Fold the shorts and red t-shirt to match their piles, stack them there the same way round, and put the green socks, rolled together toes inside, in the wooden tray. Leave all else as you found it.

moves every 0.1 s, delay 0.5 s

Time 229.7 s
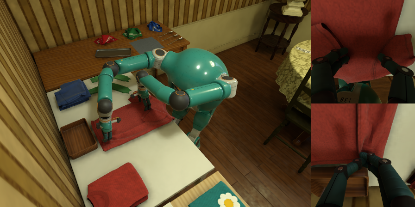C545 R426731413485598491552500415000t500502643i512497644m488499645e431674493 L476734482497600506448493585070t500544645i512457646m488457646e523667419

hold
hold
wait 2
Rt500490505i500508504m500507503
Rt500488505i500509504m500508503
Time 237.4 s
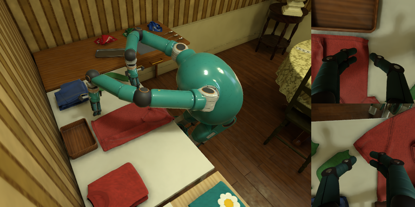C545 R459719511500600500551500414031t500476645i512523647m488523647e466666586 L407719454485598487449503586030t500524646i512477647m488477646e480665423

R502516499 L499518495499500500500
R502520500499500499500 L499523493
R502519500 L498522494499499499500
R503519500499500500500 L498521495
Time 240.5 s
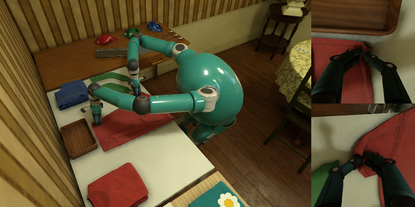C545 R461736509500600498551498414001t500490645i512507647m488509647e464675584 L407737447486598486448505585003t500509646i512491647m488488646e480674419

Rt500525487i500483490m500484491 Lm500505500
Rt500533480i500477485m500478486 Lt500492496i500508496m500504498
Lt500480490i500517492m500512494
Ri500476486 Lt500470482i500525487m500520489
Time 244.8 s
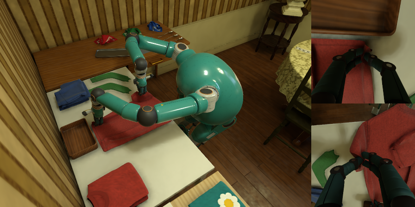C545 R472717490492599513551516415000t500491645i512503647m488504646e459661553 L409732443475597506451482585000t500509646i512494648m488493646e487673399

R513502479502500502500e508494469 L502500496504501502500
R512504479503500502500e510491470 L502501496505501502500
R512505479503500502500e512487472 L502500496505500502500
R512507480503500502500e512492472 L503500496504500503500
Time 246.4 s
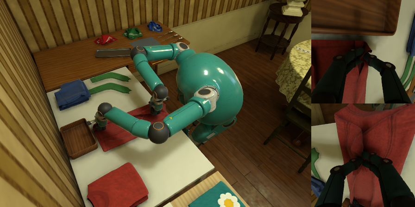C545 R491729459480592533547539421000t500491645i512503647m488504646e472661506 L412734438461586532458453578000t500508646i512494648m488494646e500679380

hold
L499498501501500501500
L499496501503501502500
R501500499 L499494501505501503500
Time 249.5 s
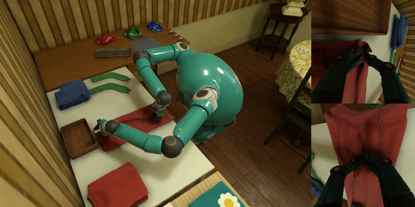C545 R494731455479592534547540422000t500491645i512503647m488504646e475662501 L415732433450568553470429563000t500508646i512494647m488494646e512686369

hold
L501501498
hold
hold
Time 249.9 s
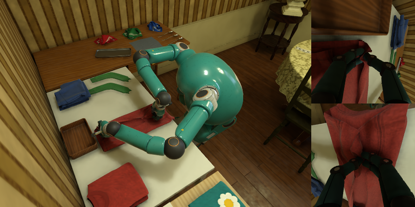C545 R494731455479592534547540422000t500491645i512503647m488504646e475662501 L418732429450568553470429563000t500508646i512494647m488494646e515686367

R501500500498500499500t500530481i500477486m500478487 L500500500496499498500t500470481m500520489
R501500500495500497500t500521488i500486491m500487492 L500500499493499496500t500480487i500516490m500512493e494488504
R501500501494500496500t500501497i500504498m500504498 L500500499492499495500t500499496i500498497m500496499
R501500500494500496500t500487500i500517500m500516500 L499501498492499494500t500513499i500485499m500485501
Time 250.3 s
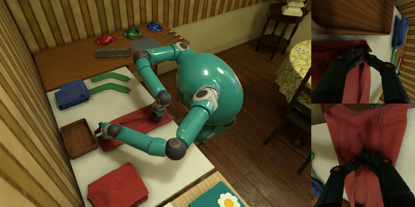C545 R494731455479592534547540421000t500491645i512503647m488504646e475662501 L418733428450568553470429563000t500508646i512494647m488494646e516686366

R501500500494500496500t500484501i500519501m500518501 L499501498491499494500t500516500i500483500m500483501
R501500500493501496500t500484502i500516501m500516502 L500500499491499495500t500516502i500484501m500485501
R501500501493500496500t500493500i500507500m500507500 L500501499491499495500t500507501i500493501m500494501
R501500500494500496500t500499500m500502500 L500501499491499494500
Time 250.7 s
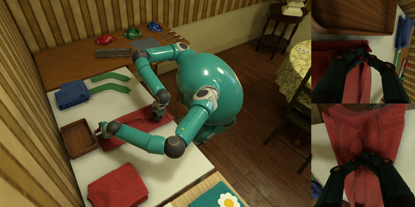C545 R494731455482594529549534419000t500492645i512505646m488505646e473662504 L418733427453575547466436568000t500508645i512494646m488493645e514682368

R501500499494500496500 L500500499492499494500t500499500m500501500
R502501500494500496500i500499500 L500500498491499494500i500501500
R504500498491500495500 L502501497490500494500
R506499495489500493500 L503500494488499493500
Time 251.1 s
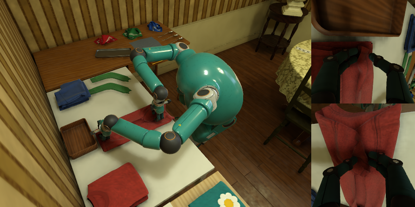C545 R495731455488597519550523417029t500476646i512523647m488522647e469663510 L418734426459584536460448576030t500524645i512477646m488477646e509679371

R506498493489500493500 L504499492488499493500
R506499492491500494500 L504499491489499493500
R506499491493500495500 L504500492491499494500
R506499490495500497500 L505500492492499495500
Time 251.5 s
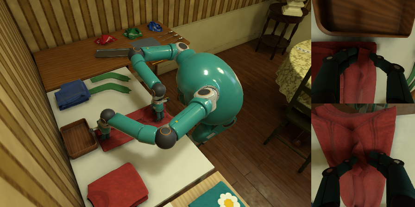C545 R496732454494599509551511415028t500477645i512522646m488522647e466665515 L419734425466591523455463581029t500523645i512478647m488478646e504677375

R506499490 L505499492494499496500
R507500490 L505499492495499496500
R507500490 L505499492495500497500
R506500490 L505499493495500498500
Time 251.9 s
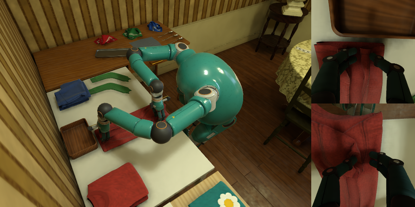C545 R499731450503600495552494415028t500477645i512522646m488522647e463668520 L421734421475597508451481585029t500523645i512478647m488478646e500674380

R506499490 L505499492496500498500
R506499490 L505498492496500497500
R506500490499500500500 L505498492496499497500
R505499490 L504498494497499498500
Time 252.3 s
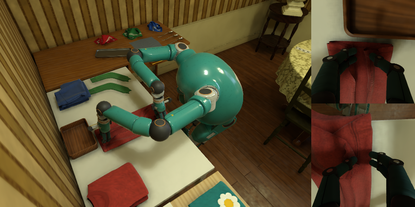C545 R501731446504600493552492415028t500477645i512522646m488522647e465669516 L423734418481598499449491586029t500523645i512478647m488478646e500672381

R504492493501500501500 L505492495498500499500
R502486496503500501500 L506486497
R502483498503500502500e507485494 L507483499
R501483498503500502500e508485493 L507483499
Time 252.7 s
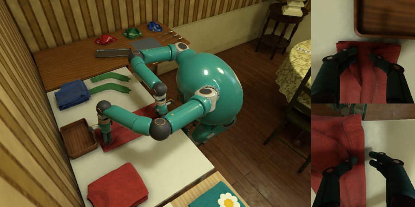C545 R504731441504600493551492415028t500477645i512522646m488522647e467669512 L425733414484598493449498586029t500523645i512478647m488478646e500671381

R501483498503500502500e508487493 L506482499e505488498
R501484498503500502500 L506484499
R500489499 L503490499
R500497499501500500500
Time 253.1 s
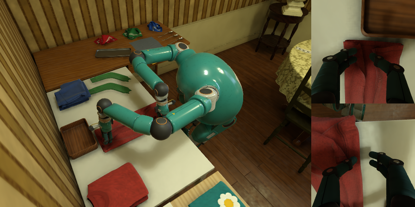C545 R505726439503600496552495414028t500477645i512522646m488522647e470665508 L428728412485598491449500586029t500523645i512478647m488478646e501669380

L500500500
hold
hold
B494498504
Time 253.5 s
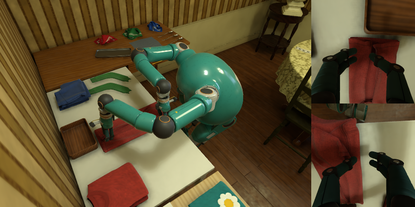C545 R506719438500600499552499414028t500477645i512522646m488522647e472661506 L430722412485598491449500586029t500523645i512478647m488478646e503665379

B484495512
B472490521
B462486529
B453483535
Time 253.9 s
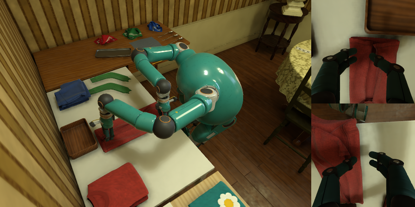C545 R506719438500600500552500414028t500477645i512522646m488522647e472661506 L430722412485598491449500586029t500523645i512478647m488478646e504665379

B446480540
B442479543
L500499501 B439477545
B439477545
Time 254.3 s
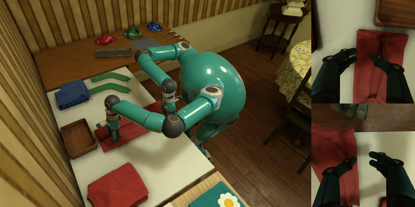C545 R519719440501600500556500417028t500477645i512522646m488522647e482661506 L445722409486598490444500583029t500523645i512478647m488478646e520665381

B441478544
B445479542
B452482537
B460485531
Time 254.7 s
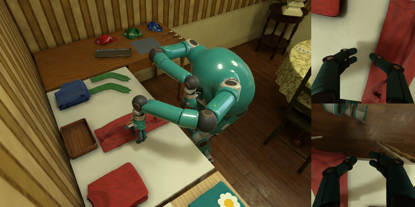C545 R549719448500600500566500425028t500477645i512522646m488522647e504661508 L479722408487598488434500575029t500523645i512478647m488478646e558665389

B469489523
B479493515
B490497507
hold
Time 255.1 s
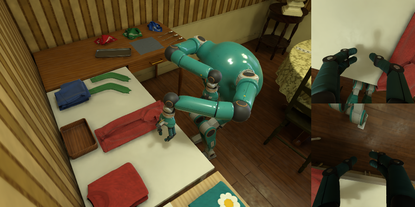C545 R577719460500600500575500434028t500477645i512522646m488522647e525661513 L513721411488598487425500566029t500523645i512478647m488478646e593665402

R498501499
hold
hold
hold
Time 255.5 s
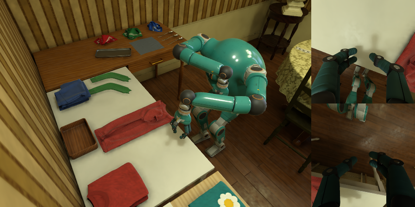C545 R588719465500600500579500438028t500477645i512522646m488522647e533661516 L527721414489598486422500562029t500523645i512478647m488478646e607665409

hold
hold
R491500506500497501500t500493500i500507500m500506500 L500499503500498501500t500507500i500493500m500493500
R482500513499495502500t500485500i500515500m500515500 L501498505501495503500t500515500i500485500m500485500
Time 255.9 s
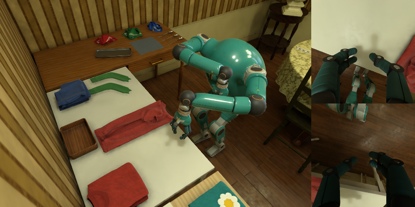C545 R587719465500600500579500438028t500477645i512522646m488522647e533661516 L526722413489598486422500562029t500523645i512478647m488478646e606665408

R473500519498493503500t500485500i500515500m500515500 L501498508502492504500t500515500i500485500m500485500
R468500523499490504500 L501499510502491505500
R466500524499489504500 L501499511502490506500
R466500524498489504500e474498529 L501498511502490506500
R465501523498489504500e476495531 L501498512502490506500
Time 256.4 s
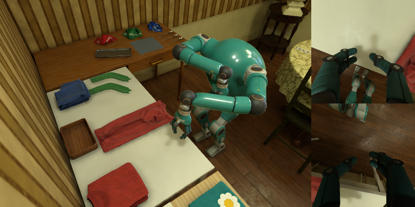C545 R585719467499600500580500440034t500474646i512525647m488525647e529661519 L526721414488598486420499561035t500527645i512475647m488475647e607665408

R464501523499488505500e477497532 L501499514502489506500
R464501522499488505500 L501499515502488506500
R464501521498488505500 L501501516502488506500
R464500518498486506500 L501500517502487507500
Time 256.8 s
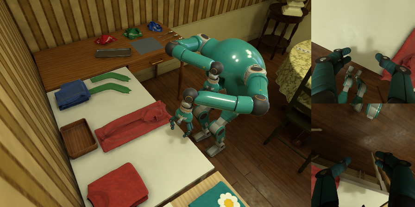C545 R571719476494600496588503452059t500461646i512537647m488538647e518660530 L527721419482598487413490549060t500539645i512463647m488462646e610664407

R465501516498485506500 L501500518503487508500
R467501512498486506500 L501500519503487508500
R469501508498487507500 L501500518503487508500
R473502505498487509500 L501501518503488508500
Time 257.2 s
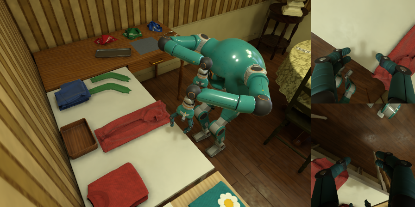C545 R556720486488599492594509468059t500461646i512537646m488538647e508660545 L527720425475596486408481533060t500539645i512462647m488462646e612664406

R477502504499488510500 L501502517503489508500
R479503503499489511500 L501503517503490508500
R479504502499489511500 L501503517503490509500
R479505502499489511500 L500504518503490509500
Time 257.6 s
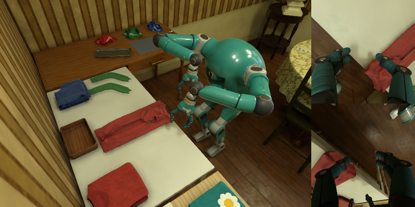C545 R540720492482597486598517489059t500461646i512537646m488538647e502662559 L527720433467593484406469514060t500539645i512462647m488462646e613664406

R479505501498489511500e498499513 L500505518503491509500
R480506500498488512500 L500506519503491509500e493502502
R480506500499488512500 L500507519503490509500
R481507499499489511500 L500507520503490509500
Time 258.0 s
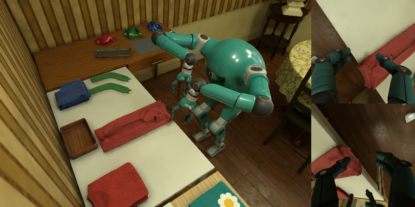C545 R530721494470593480595532506059t500461646i512537646m488538647e500662565 L527721440458589483410457497060t500539645i512462647m488462646e613665406

R482507498499489511500 L500508520503490508500
R483508496498489511500 L500508520503490509500
R484508496498489510500 L500508520503490508500
R488506496499491509500 L500507516502492506500
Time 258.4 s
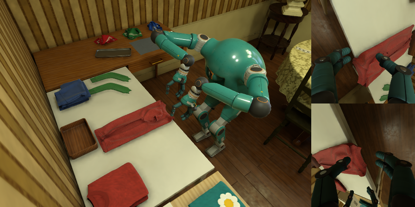C545 R520723494458586472585548521059t500461646i512537646m488538647e499663570 L527723448448583480418445483060t500539645i512462647m488462646e609667407

R492505496499494507500 L499505512502495505500
R496503497500497503500 L500503506501497503500
R498501499500499501500
L500500500
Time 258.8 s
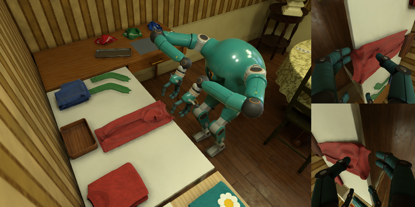C545 R512726493450578463572561533059t500461646i512537646m488538647e498666574 L527726457441577476430436468060t500539645i512462647m488462646e602671409

hold
R501501500t500496500i500504500m500504500 L500501500t500504500i500496500m500496500
R501506501499500501500t500495500i500506500m500505500 L501506501499500501500t500505500i500495500m500495500
R502511501498500502500i500505500 L502512502498500503500
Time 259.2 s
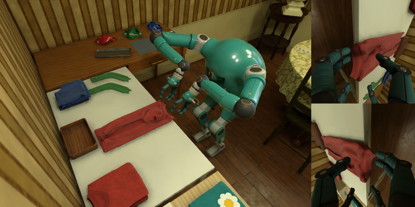C545 R509728491447574459564567538059t500461646i512537646m488538647e498667575 L527728461438574473436433462060t500539645i512462647m488462646e598674411

R502513500498500503500 L502515502498500503500
R502514500498500504500 L502516502498500503500e496510501
R502514500498500504500 L502516502498500504500e495510503
R501514500497500504500 L501516502497500505500
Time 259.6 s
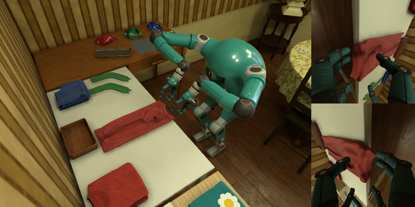C545 R509729491446573458563568538065t500458646i512540647m488541647e498668575 L527729461438573473437432462065t500542645i512460647m488460646e598675411

R499513499497500504500 L499514500497500505500
R497512498498500504500 L496513498497500504500
R492509496499500503500 L493509495
R489506494 L489506494
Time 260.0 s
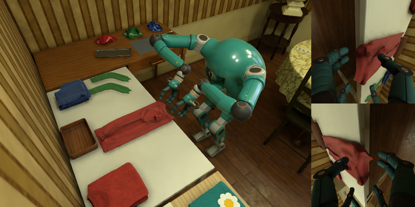C545 R510734491443569456560572535069t500457645i512543647m488543647e497673572 L528735462434569471440428464069t500544645i512458647m488457646e596679412

R488506493 L488506492
R489507493 L489507493
R494508496 L494508496
R498509499 L498508499
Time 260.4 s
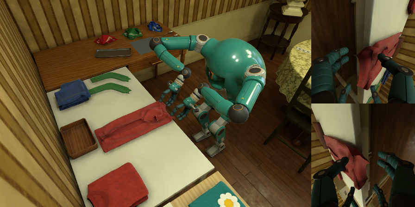C545 R508739490439564454555576533069t500456645i512543646m488543647e497678571 L526740461430564468445424467069t500544645i512458647m488457646e594685413

R500509500e500503498 L500509500
R500508500 L500509500
R500505499 L500506500
R500503500
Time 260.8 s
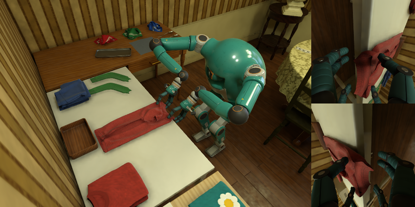C545 R504742488439564454555576533069t500456645i512543646m488543647e497680571 L522743459430564468445424467069t500544645i512458647m488457646e595686412

hold
Lt500497500
hold
Rt500503500 Lt500496500
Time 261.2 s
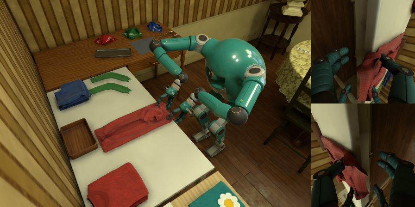C545 R504745488439564453555577533071t500455645i512543646m488543647e497681570 L522746459430564468445423467072t500546645i512458647m488457646e595688413

hold
R501502501 L501502500t500495501
R503502502t500504500 L503502501
R505502504 L506502503t500494500e499498500
R507502505 L507502504
R507502505t500505500 L507502504t500493500
R507502504 L507502504t500493500
R506502504t500506500 L506502503t500493500
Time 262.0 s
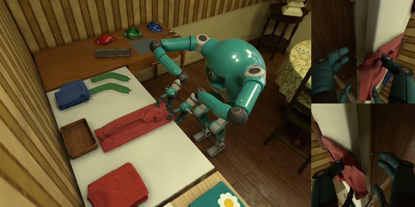C545 R504745488439564453555577533072t500454645i512543646m488543647e497681570 L522746459430564468445423467072t500547646i512458647m488457646e595689413

L504502502t500492500
Rt500507500
Lt500492500
hold
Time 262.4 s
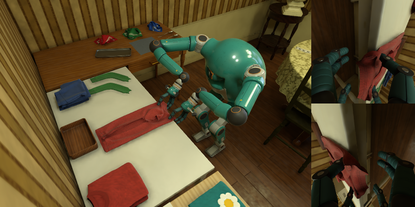C545 R507745489439564453555577533072t500454645i512543646m488543647e497682570 L525746461430564468445423467072t500546646i512458647m488457646e594689413

Rt500507500 Lt500491499
hold
Rt500507500
Rt500502500i500495500m500495500 Lt500499500i500505500m500505500
R500501500t500501500 L501502500t500501500
R500499500t500501500i500495500m500495500 L500500500i500505500m500505500
R499498500t500501500i500495500m500495500 L499498499i500505500m500505500
R499498500i500495500m500495500 L498497499t500499500i500505500m500505500
R499497499i500495500m500495500 L499497499i500505500m500505500
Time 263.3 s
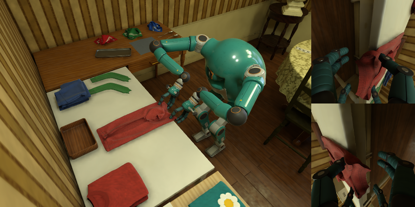C545 R508745490438563453555577533070t500455646i512542647m488542647e497682570 L526746461430563468445423467070t500545645i512458647m488458646e594689413

R499497499i500495500m500495500 L499497499i500505500m500505500
R499497499i500495500m500495500 L499497500i500505500m500505500
R498497499i500495500m500495500 L499497500i500505500m500505500
R498497500i500495500m500495500 L499497499i500506500m500505500
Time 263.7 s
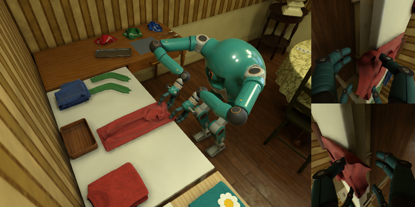C545 R507744490439564454555577533064t500454645i512536647m488536647e497682570 L525746461430564468445424467065t500546645i512464647m488464646e594688413

R499497500i500495500m500495500 L499498499i500506500m500505500
R500497499i500495500m500495500 L499498499i500506500m500505500
R499497499i500495500m500495500 L499497500i500506500m500505500
R499497499i500495500m500495500 L499497500i500506500m500505500
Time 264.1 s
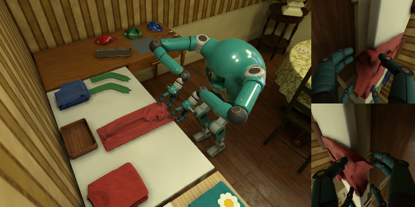C545 R507743489439564454555576533059t500455645i512530647m488530647e497681570 L525744461430564468445424467059t500546645i512470647m488470647e594687413

R499497500i500495500m500495500 L499497500i500506500m500505500
R499497500i500495500m500495500 L499497499i500506500m500505500
R499498499i500495500m500495500 L499497499i500506500m500505500
R499498499i500495500m500495500 L499497499i500506500m500505500
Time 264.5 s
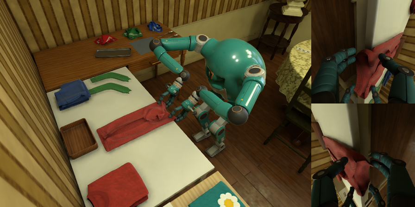C545 R507742489439564454555576533053t500455645i512525647m488525647e497680571 L525743460430564468445424467053t500546645i512477647m488475647e595687413

R499497499i500495500m500495500 L499497500i500506500m500505500
R499497500i500495500m500495500 L499497500i500506500m500505500
R499497500i500495500m500495500 L499497500i500506499m500505500
R499497499i500495500m500495500 L499497499i500506499m500505500
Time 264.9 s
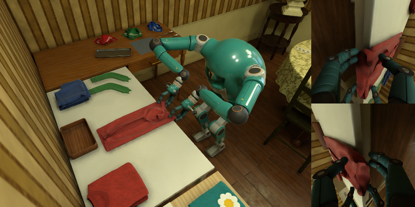C545 R506741489439564454555577533047t500455645i512519647m488519647e497679571 L524742460430564468445424467047t500546645i512484647m488481647e595686412

R499497499i500495500m500495500 L499498499i500506500m500505500
R499497499i500495500m500494500 L499498499i500505500m500505500e500496500
R499497499i500495500m500494500 L499497499i500505500m500505500e500495500
R499497499i500495500m500494500 L499497499i500505500m500505500e500496500
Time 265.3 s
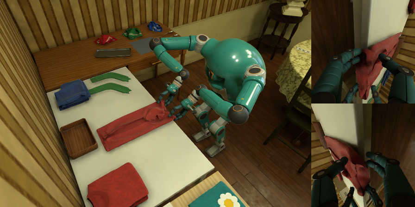C545 R506739489439564454555576533042t500455645i512513647m488514647e497678571 L524740460430564468445424467040t500546645i512490647m488487647e595685412

Ri500495500m500494500 L500498500m500505500
Ri500494500m500494500 L500499500m500506500
Rt500506500i500496498m500495498 Lt500494500i500504498m500504498
Rt500520497i500488493m500488493 Lt500480498i500513494m500512494
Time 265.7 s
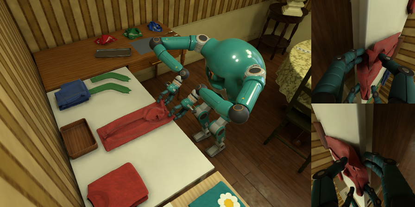C545 R505738489439564454555576533036t500455645i512508647m488507647e497677571 L523739460430564468445424467035t500546645i512496647m488492647e595683412

Rt500505500i500498500m500499500 Lt500475496i500516491m500514492
Rt500505500 Lt500479496i500512493m500514493
Rt500503501 Lt500485496m500510496
Rt500504500 Lt500486496
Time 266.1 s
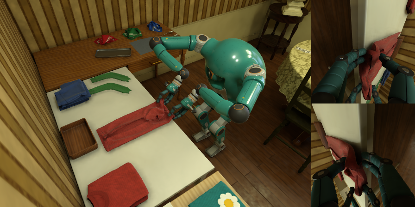C545 R505738488439564454555576533029t500456646i512502647m488501647e497677572 L523739460430564468445424467029t500545645i512500647m488498647e595683412

Rt500504500 Lt500485496i500507496m500508496
Rt500504500 Lt500484495
Rt500504500 Lt500484495i500508495m500509495
Rt500504500 Lt500483494i500509494m500509494
